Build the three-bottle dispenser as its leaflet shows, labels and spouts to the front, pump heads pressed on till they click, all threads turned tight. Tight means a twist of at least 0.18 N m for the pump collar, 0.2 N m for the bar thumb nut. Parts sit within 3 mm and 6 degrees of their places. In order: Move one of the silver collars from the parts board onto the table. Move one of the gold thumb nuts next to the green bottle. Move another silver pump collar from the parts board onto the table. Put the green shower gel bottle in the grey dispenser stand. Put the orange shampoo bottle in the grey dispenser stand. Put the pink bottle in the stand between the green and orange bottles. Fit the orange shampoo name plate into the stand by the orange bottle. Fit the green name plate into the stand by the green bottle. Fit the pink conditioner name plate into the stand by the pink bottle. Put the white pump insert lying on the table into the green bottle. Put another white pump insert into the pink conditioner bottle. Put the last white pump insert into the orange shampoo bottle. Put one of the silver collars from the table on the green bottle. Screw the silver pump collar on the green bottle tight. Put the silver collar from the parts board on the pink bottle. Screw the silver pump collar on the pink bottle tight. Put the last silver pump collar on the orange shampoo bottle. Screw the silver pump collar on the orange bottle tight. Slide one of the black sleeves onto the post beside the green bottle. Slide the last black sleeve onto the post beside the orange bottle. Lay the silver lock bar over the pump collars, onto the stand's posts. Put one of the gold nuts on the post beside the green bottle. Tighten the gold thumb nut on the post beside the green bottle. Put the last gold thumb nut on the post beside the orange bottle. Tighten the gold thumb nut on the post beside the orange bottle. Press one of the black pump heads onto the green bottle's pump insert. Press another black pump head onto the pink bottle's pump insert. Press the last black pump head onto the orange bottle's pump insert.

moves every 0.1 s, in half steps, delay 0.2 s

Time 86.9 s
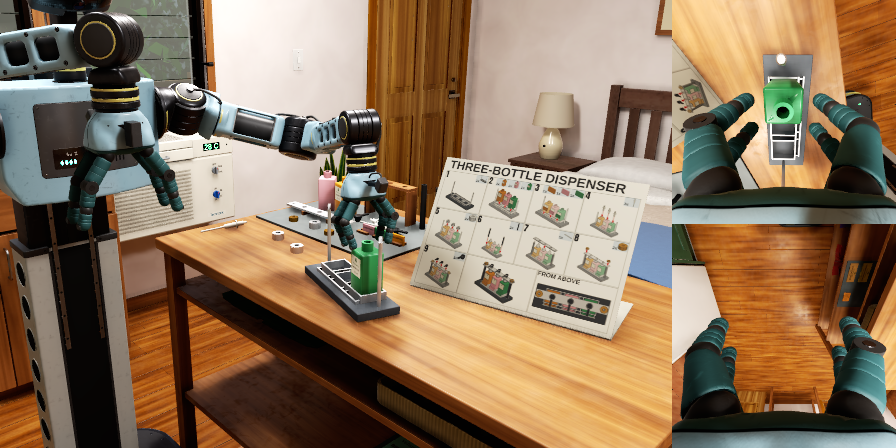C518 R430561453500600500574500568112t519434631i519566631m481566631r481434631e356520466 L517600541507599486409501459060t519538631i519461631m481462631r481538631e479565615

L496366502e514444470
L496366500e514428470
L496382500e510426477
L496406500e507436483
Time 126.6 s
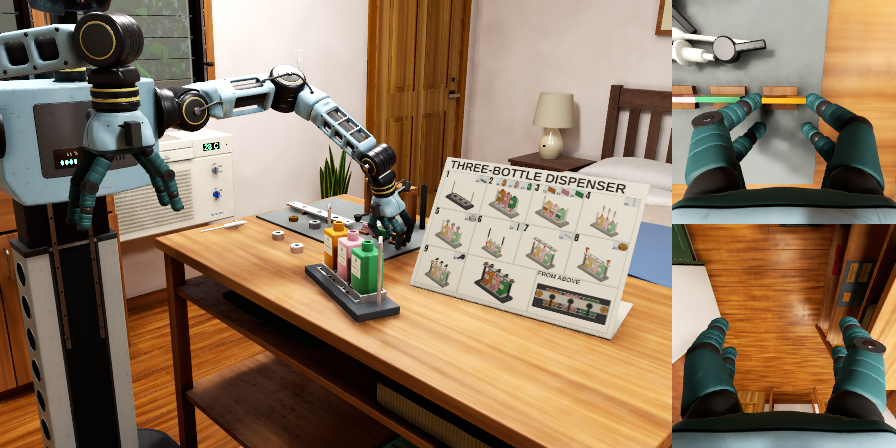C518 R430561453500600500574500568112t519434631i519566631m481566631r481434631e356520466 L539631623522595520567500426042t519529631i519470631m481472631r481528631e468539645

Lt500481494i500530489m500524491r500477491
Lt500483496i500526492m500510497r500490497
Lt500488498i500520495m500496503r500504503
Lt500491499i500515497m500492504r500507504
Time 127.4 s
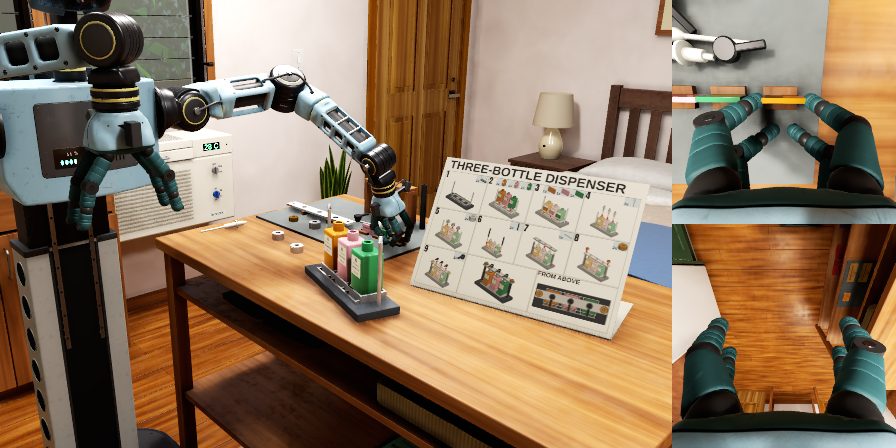C518 R430561453500600500574500568112t519434631i519566631m481566631r481434631e356520466 L539631623522595520567500426040t519527631i519471631m481486628r481513628e468539645

L498472501t500497500i500506499m500494501r500505502
L494444497i500505499r500504501
L486416489500502500500
L473392474500506500500t500497499m500498500r500502500
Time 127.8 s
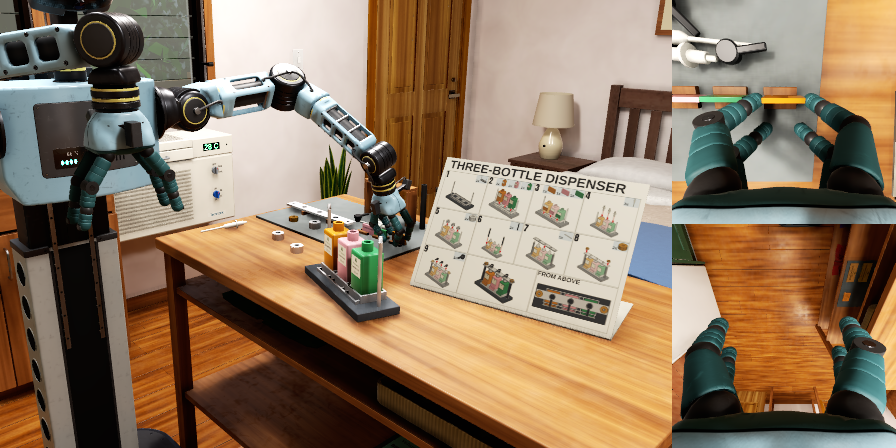C518 R430561453500600500574500568112t519434631i519566631m481566631r481434631e356520466 L539629624522595520567500426041t519528631i519471631m481478630r481521630e468538645

L456376455500510500500
L440370436498512501500t500496499i500507499m500501500r500499500
L426370423499514503500t500494499i500510498m500505499r500496499
L416380411499514503500t500492498i500514497m500508498r500492498
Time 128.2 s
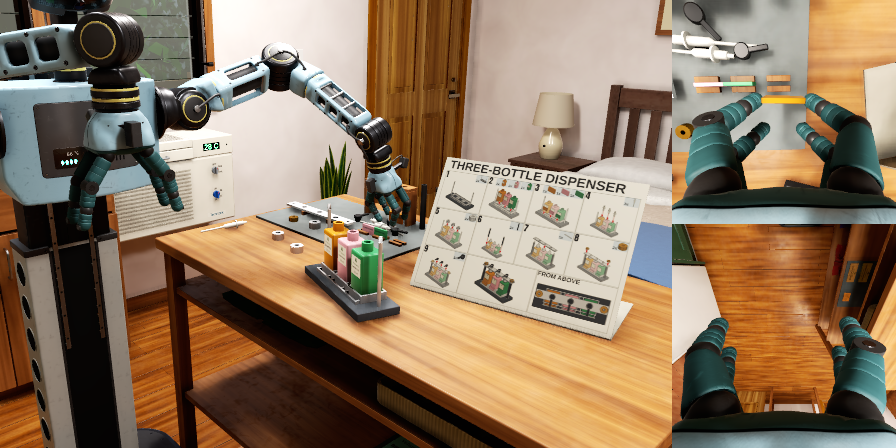C518 R430561453500600500574500568112t519434631i519566631m481566631r481434631e356520466 L535612619524595519565499424041t519528631i519471631m481476630r481523631e465526645

L407390404499514503500
L401404396499514503500t500493499i500511498m500502500r500498500
L397416389501514502500t500495500i500509499m500498501r500502501
L392436383501514502500t500496500i500507499m500496501r500505501
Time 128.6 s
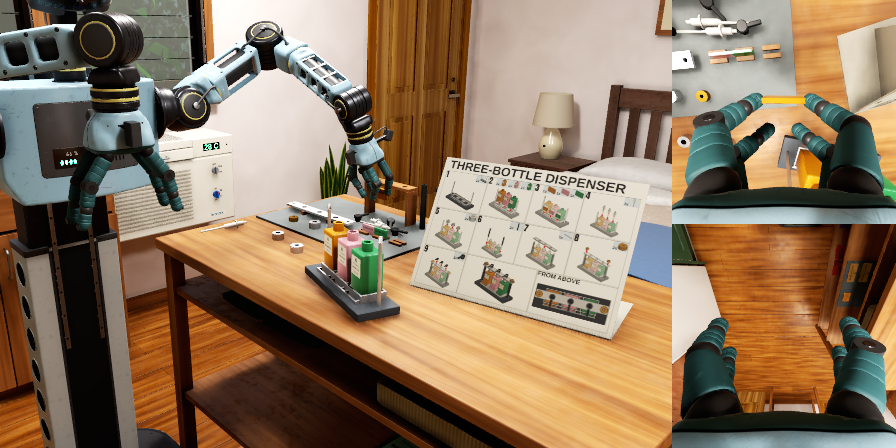C518 R430561453500600500574500568112t519434631i519566631m481566631r481434631e356520466 L522593605525595517558499419040t519527631i519471631m481482629r481516629e458513645

L387458378501514502500t500496499m500495501r500505501
L389488382499514503500t500497499i500506499
L396518387499514503500i500505499m500497501r500503501
L408550401499514503500e545492430
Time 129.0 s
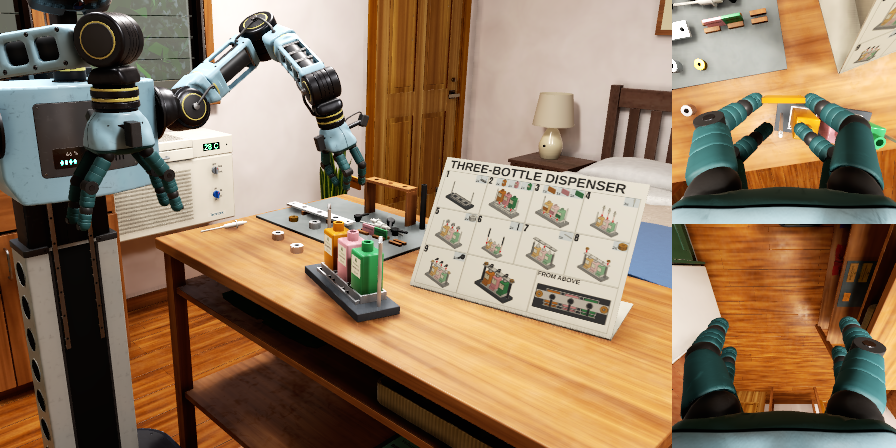C518 R430561453500600500574500568112t519434631i519566631m481566631r481434631e356520466 L506583586526595516552500415041t519528631i519471632m481479630r481520630e456508642

L421578417497514504500r500501500e548496419
L435600432496512502500t500496500i500507499m500501500r500499500e549502416
L448614448496510502500
L460622462496508502500t500495499
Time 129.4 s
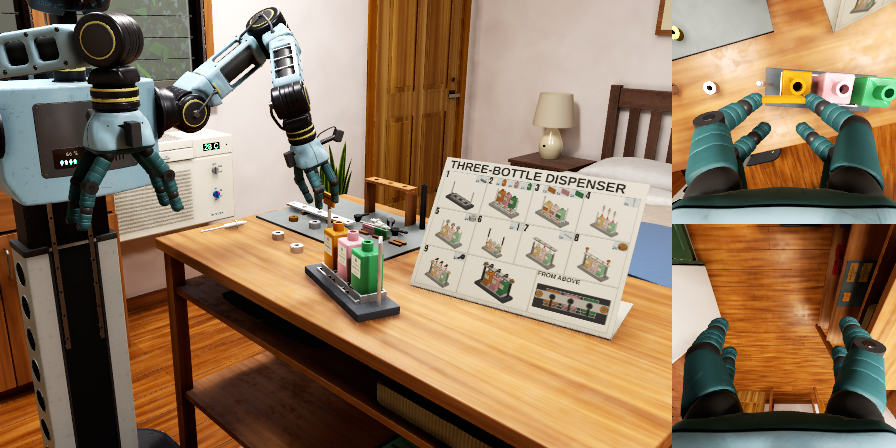C518 R430561453500600500574500568112t519434631i519566631m481566631r481434631e356520466 L492591571527595515546501411041t519528631i519471631m481477631r481522631e462506632

L470630473496506502500t500496499
L479622482496506502500i500506499m500499500r500501500e553558437
L486602489t500497499i500505499e546562458
L491572496m500498500r500502500
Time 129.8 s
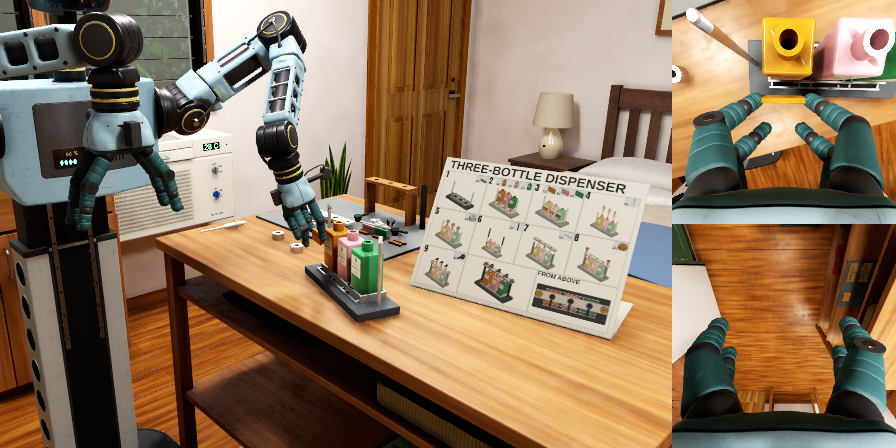C518 R430561453500600500574500568112t519434631i519566631m481566631r481434631e356520466 L487611564527595514542501409041t519528631i519471632m481478631r481521631e470508617

hold
Li500506499m500500499r500500499
Lt500494499i500510498m500504499r500496499
Lt500493499i500512498m500506499r500494499
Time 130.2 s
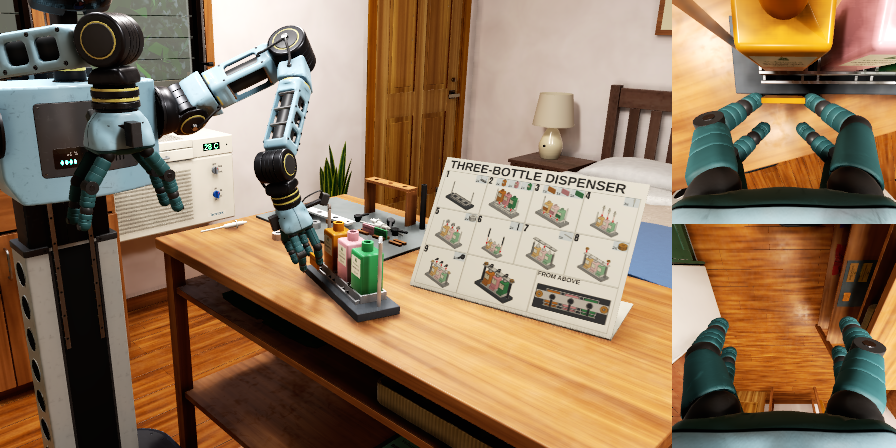C518 R430561453500600500574500568112t519434631i519566631m481566631r481434631e356520466 L486622563527596513541501409041t519528631i519471632m481476631r481523631e475516611

Lt500492499i500514497m500507499r500493499
L498500501t500493499i500512497m500504499r500496499
Lt500494499i500510498m500499500r500501500
Lt500495499i500508498m500497500r500503500
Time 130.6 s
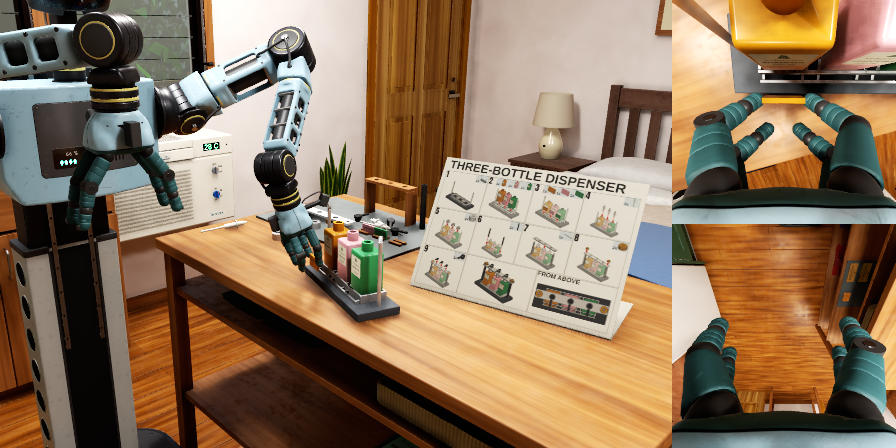C518 R430561453500600500574500568112t519434631i519566631m481566631r481434631e356520466 L486622563527596512541500409040t519527631i519471632m481482630r481517630e476516612

L498500501t500496499i500507499m500495501r500505501
Li500506499r500504501
Lt500497500i500505499m500496501r500504501
hold
Li500506499m500499501
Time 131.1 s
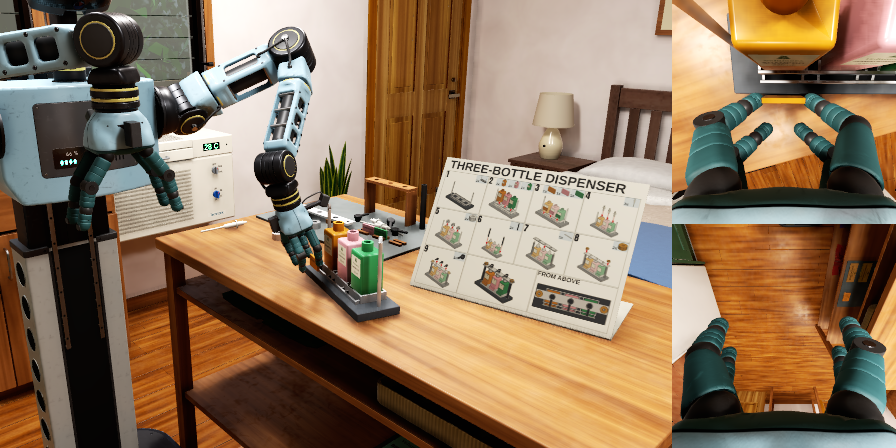C518 R430561453500600500574500568112t519434631i519566631m481566631r481434631e356520466 L486623563527596512541500409041t519528631i519471632m481479630r481520630e476517612

Lt500496499i500507499r500499500
Lm500501500r500499500
L499498503i500506499m500500499r500501500
L502500504497500499500t500497499i500505499m500499500r500501500
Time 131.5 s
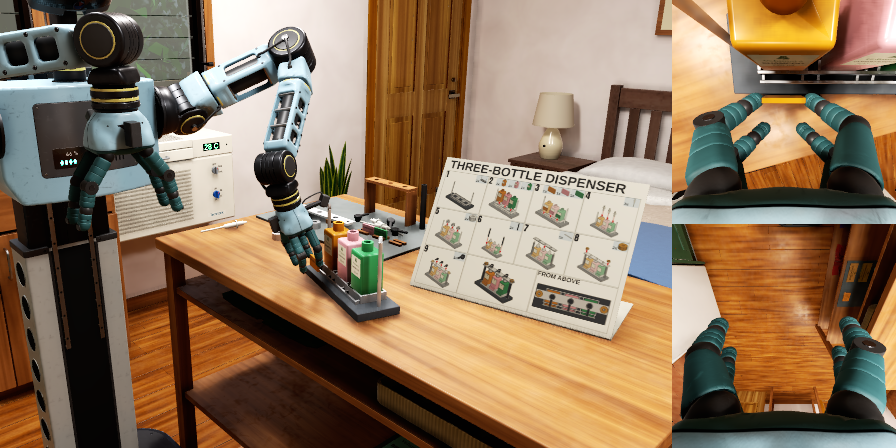C518 R430561453500600500574500568112t519434631i519566631m481566631r481434631e356520466 L486623563527596512541500409041t519528632i519471631m481476631r481522630e476517612

L505500506496500497500
L508502507496500497500t500496500i500507499m500501500r500498500
L511502508495500496500t500493499i500511498m500505499r500495499
L513502507494498497500t500492498i500513497m500507498r500493498
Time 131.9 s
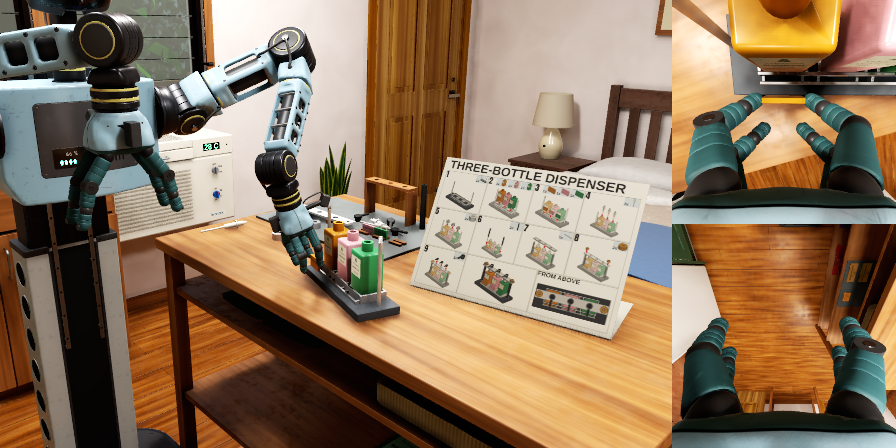C518 R430561453500600500574500568112t519434631i519566631m481566631r481434631e356520466 L486623564527596511541499409041t519528631i519471631m481476631r481523630e476517612

L513502507t500493499i500511498m500504499r500496499
L511502508494500497500t500495499i500509498m500499500r500501500
L511502508t500497500i500507499m500496501r500504501
L511502508496500497500i500506499r500505501
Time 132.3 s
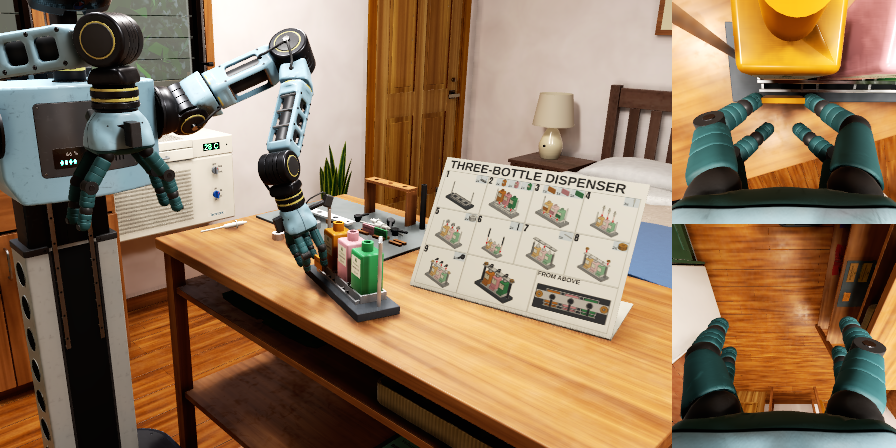C518 R430561453500600500574500568112t519434631i519566631m481566631r481434631e356520466 L488623565528595509541496409040t519527631i519471631m481481629r481517629e476517615

L511502508i500505499m500496501
L507506505t500497499r500503501
L502508504
L497508506i500505499
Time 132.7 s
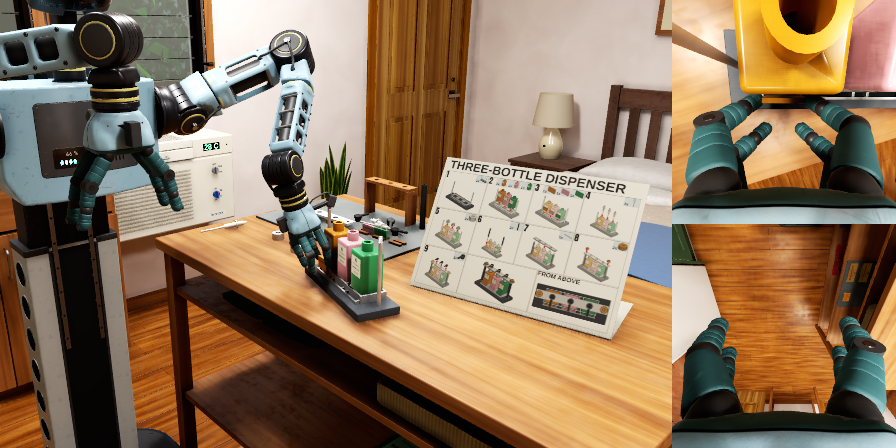C518 R430561453500600500574500568112t519434631i519566631m481566631r481434631e356520466 L491624566530595506541493409041t519528632i519471631m481478630r481521630e475518617

L495504507t500496500i500507499m500501500r500499500
L496504505505500502500t500494499i500510498m500504499r500496499
L498506501509500504500t500493499i500511498m500505499r500495499
L498510496512500505500t500494499i500509498m500503499r500497499
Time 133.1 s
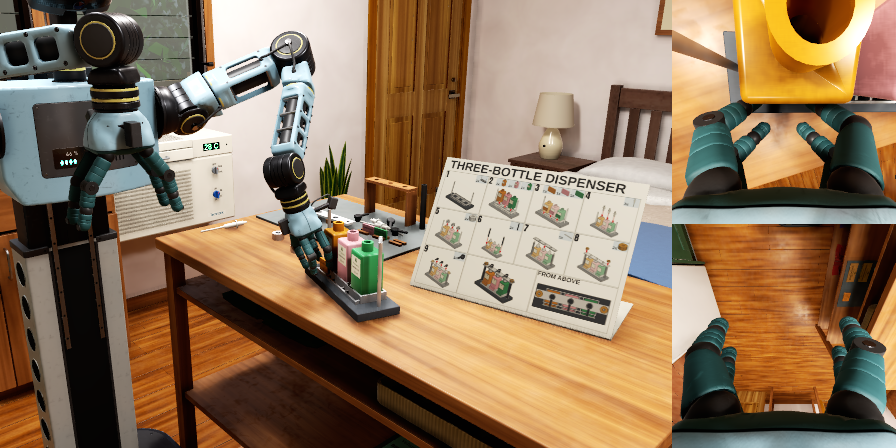C518 R430561453500600500574500568112t519434631i519566631m481566631r481434631e356520466 L491625566530595507541493409041t519528631i519471631m481476631r481523631e476519617

L500510496512500505500t500495499i500507499m500499500r500501500
L498506496i500505499
L496498502497500499500t500496500m500497501r500503501
Lt500497500
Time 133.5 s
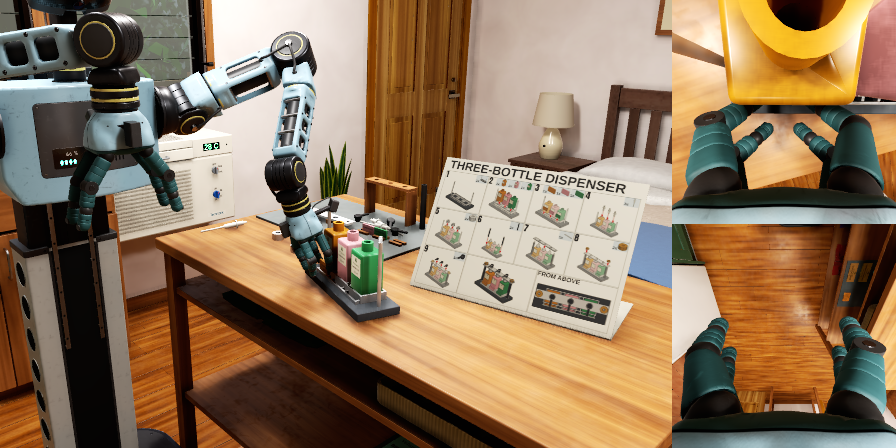C518 R430561452500600500574500568112t519434631i519566631m481566631r481434631e356520466 L491627566528595512541499409040t519528631i519472631m481480630r481519630e477519613

hold
hold
hold
hold
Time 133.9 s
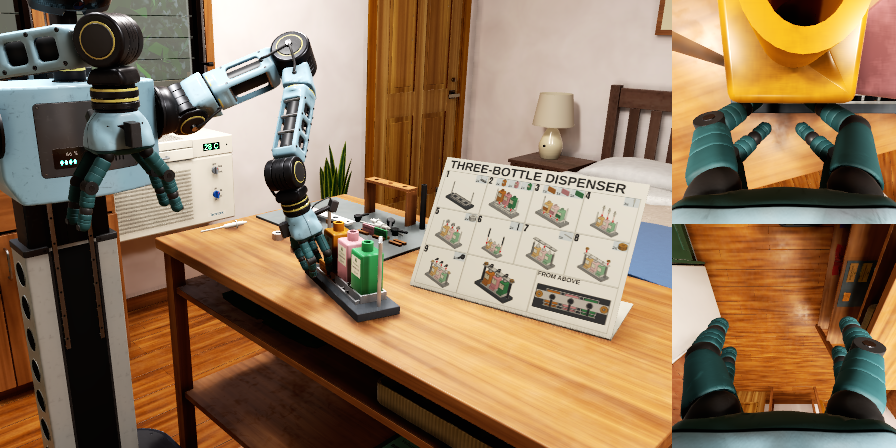C518 R430561453500600500574500568112t519434631i519566631m481566631r481434631e356520466 L491627566528595511541498409041t519528632i519471631m481477631r481522631e476519614

Lt500497499i500504499
Lt500499500i500501500
Lt500501500i500499500m500499500r500501500
Lt500504500i500496500m500496500r500504500
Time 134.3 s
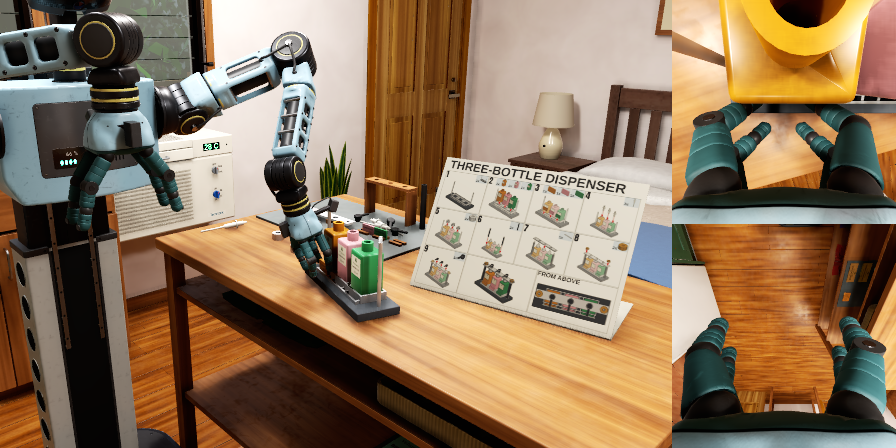C518 R430561453500600500574500568112t519434631i519566631m481566631r481434631e356520466 L491627566528595511541498409041t519528631i519471631m481477631r481522631e476519614

Lt500505500i500494500m500493500r500507500
Lt500508499i500492499m500489500r500512500
L498500501t500504499i500497499
Li500499500
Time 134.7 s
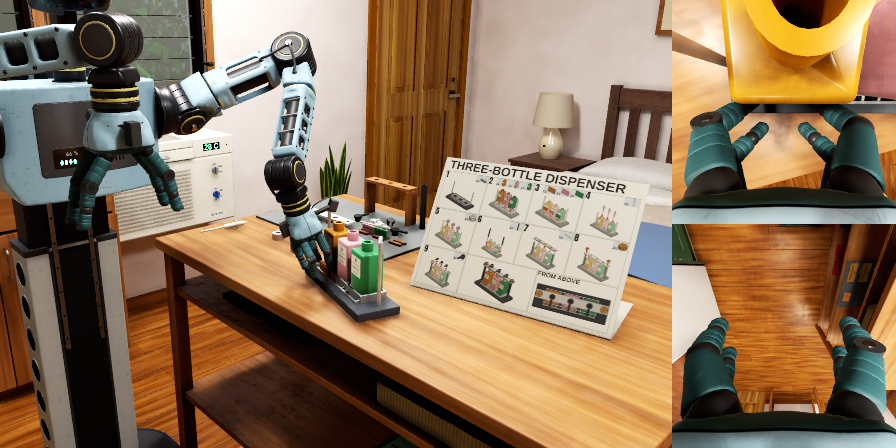C518 R430561453500600500574500568112t519434631i519566631m481566631r481434631e356520466 L491627566528595511541498409050t519533632i519467631m481473631r481526631e476519614

L498494501t500499500
L496478500
L493456499
L493426499
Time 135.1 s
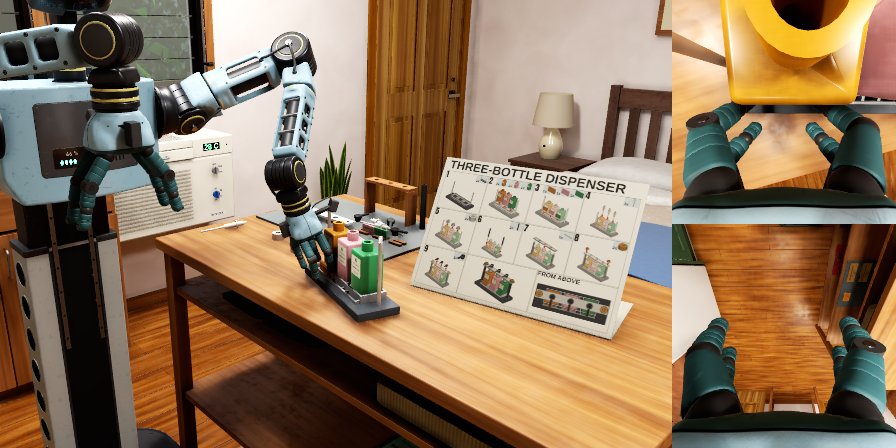C518 R430561453500600500574500568112t519434631i519566631m481566631r481434631e356520466 L491626566528595511541498409055t519535631i519465631m481466631r481534631e476519614

L493398499
L496378500
L496374500503500501500
L496392500
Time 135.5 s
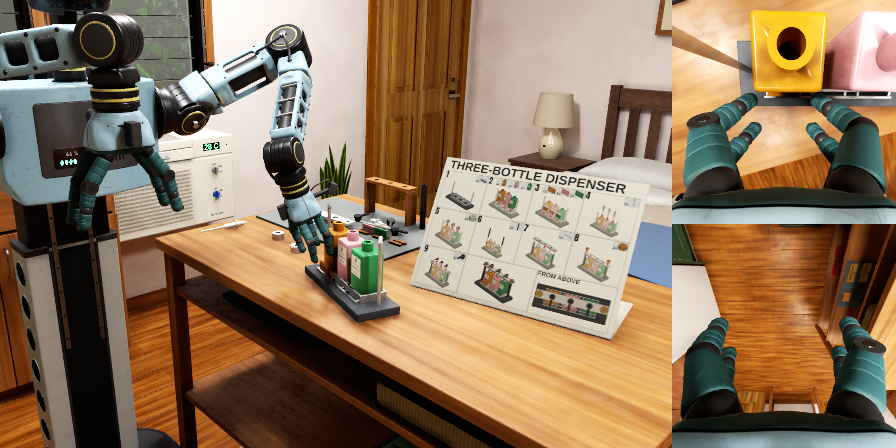C518 R430561453500600500574500568112t519434631i519566631m481566631r481434631e356520466 L490614566528595510541497409054t519535631i519465631m481465631r481535631e473515620

L496418500
L496450502
L498474501
hold
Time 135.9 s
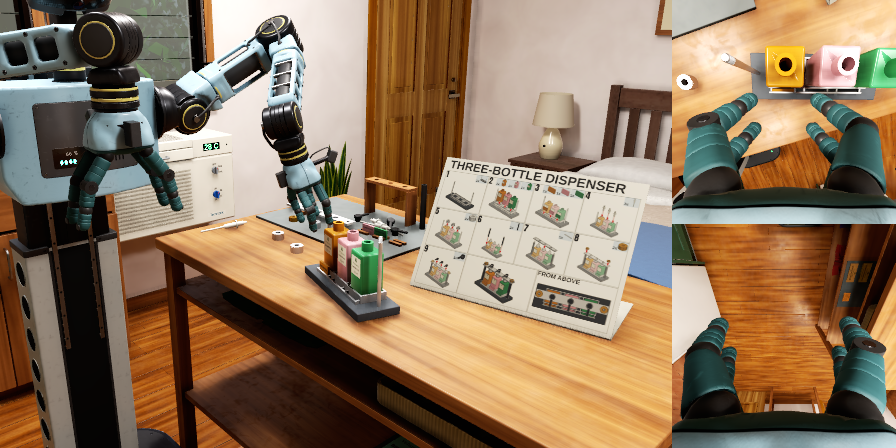C518 R430561453500600500574500568112t519434631i519566631m481566631r481434631e356520466 L490598566528595511541498409054t519535631i519465631m481465631r481535631e467510627

hold
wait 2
R496494502 L496492502
R496480502e503484501 L496480502e499480498
R496462502e504466503 L496462502e499464498
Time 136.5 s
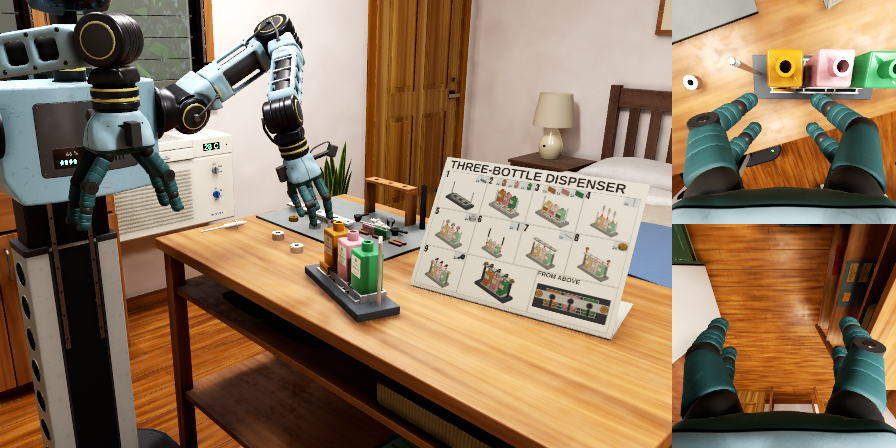C518 R430561453500600500574500568112t519434631i519566631m481566631r481434631e356520466 L490596566528595511541499409054t519535631i519465631m481465631r481535631e467509628

R496444502e504450503 L498444501e498450501
R496438500e506446503 L498436501e498446501
R497440499e505448502 L498438501e500446500
R497442499e505448502 L498442501e501444497
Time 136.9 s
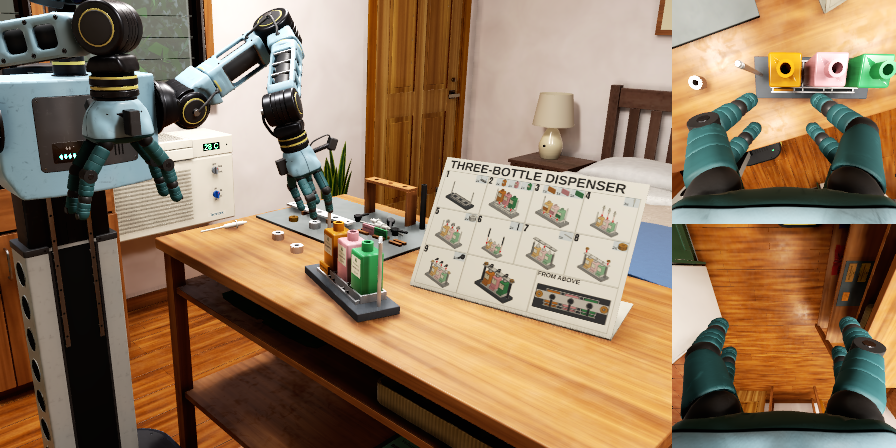C518 R430556453500600500574500568112t519434631i519566631m481566631r481434631e356515467 L490591566528595511541499409054t519535631i519465631m481465631r481535631e466505628

R498446501e503448501 L496444500e503444496
R498450501e502448499 L496450500e503444494
R496464502e501456497 L496464502e505452493
hold
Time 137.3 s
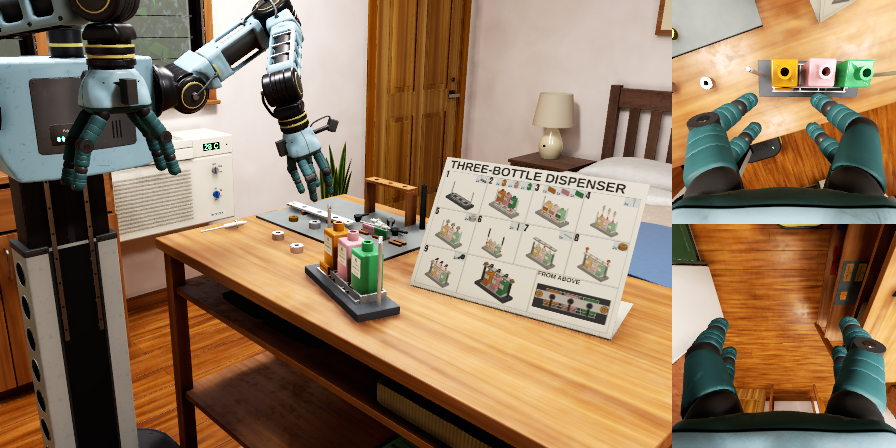C518 R430547453500600500574500568112t519434631i519566631m481566631r481434631e356507467 L490582566528595511541499409054t519535631i519465631m481465631r481535631e466496629

hold
L498496501
hold
hold
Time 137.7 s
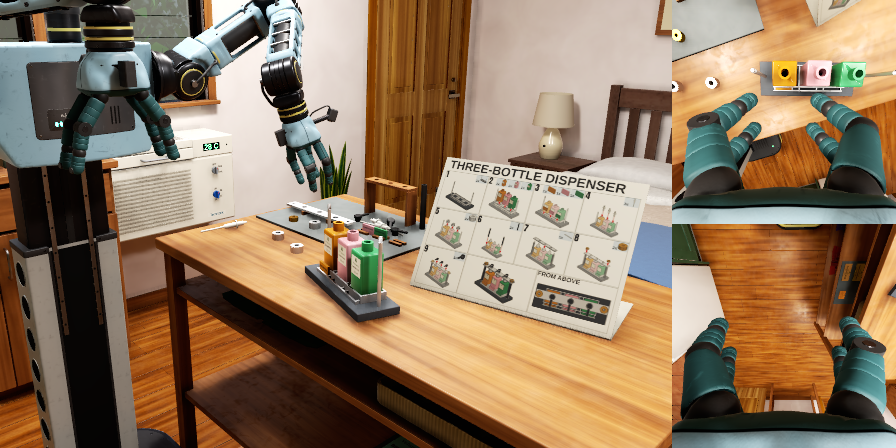C518 R430543453500600500574500568112t519434631i519566631m481566631r481434631e356501466 L490578566528595511541499409054t519535631i519465631m481465631r481535631e466490628

B503499500
B512496499
B520493497
B521492497
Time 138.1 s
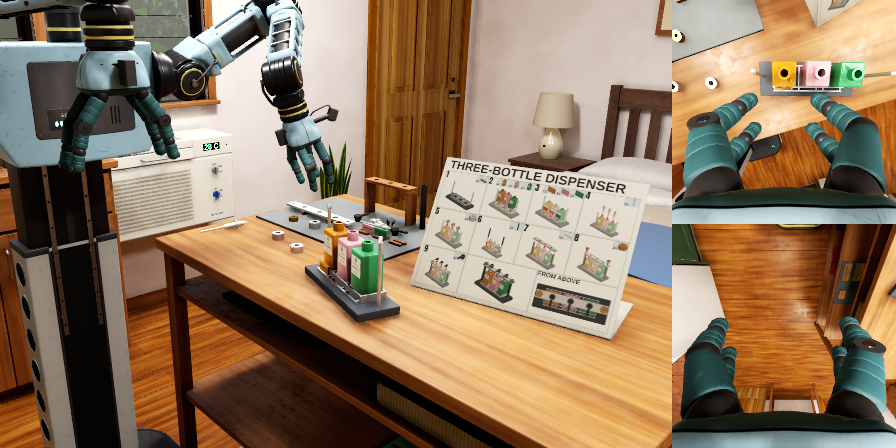C518 R430542452500600500574500568112t519434631i519566631m481566631r481434631e356501466 L490577566528595511541499409054t519535631i519465631m481465631r481535631e466490628

L500500491 B513495498
hold
hold
hold
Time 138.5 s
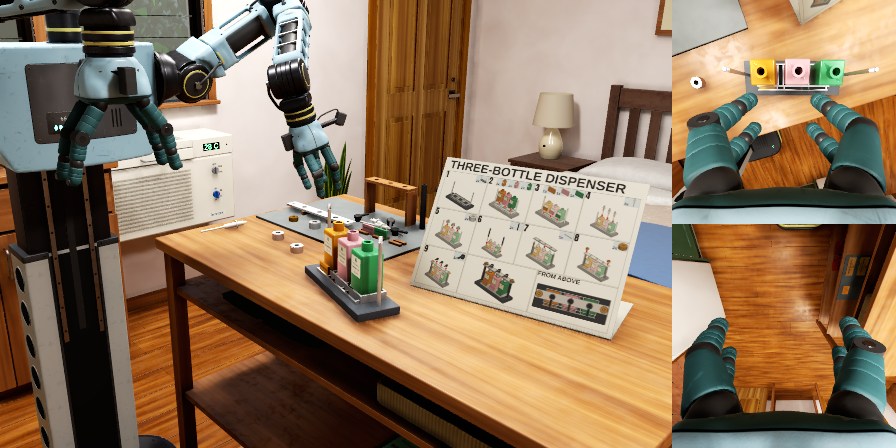C518 R434544442499600501574500567112t519434631i519566631m481566631r481434631e358501459 L494578555527595512541500409054t519535631i519465631m481465631r481535631e470490619

hold
hold
hold
hold
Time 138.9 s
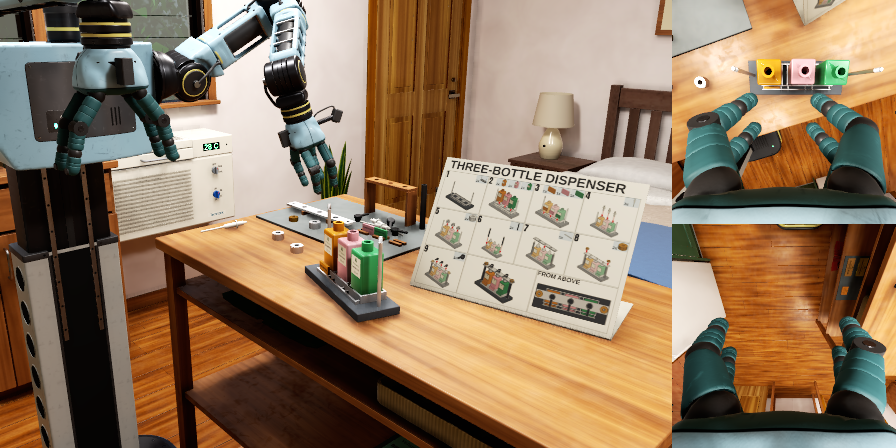C518 R432542446500600500574500567112t519434631i519566631m481566631r481434631e358501459 L493577559528595511541498409054t519535631i519465631m481465631r481535631e470490620

hold
hold
hold
hold
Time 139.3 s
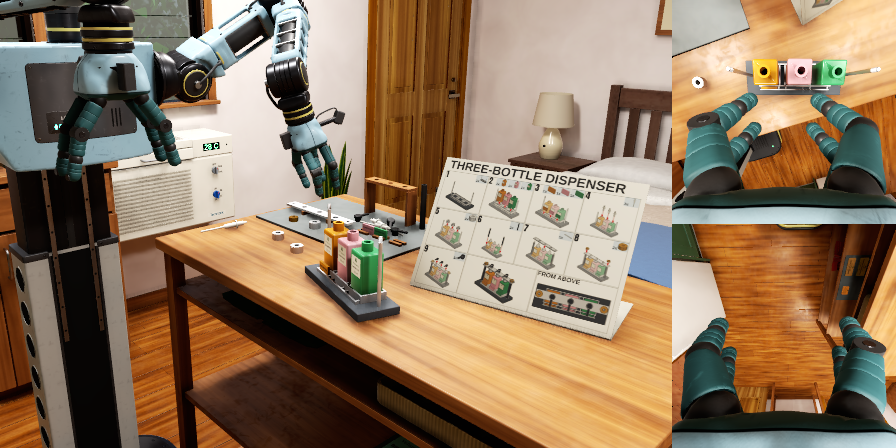C518 R432542444500600500574500567112t519434631i519566631m481566631r481434631e358501459 L493578557528595511541499409054t519535631i519465631m481465631r481535631e470490620

hold
hold
L511500530498496501500
L526504563496490502500
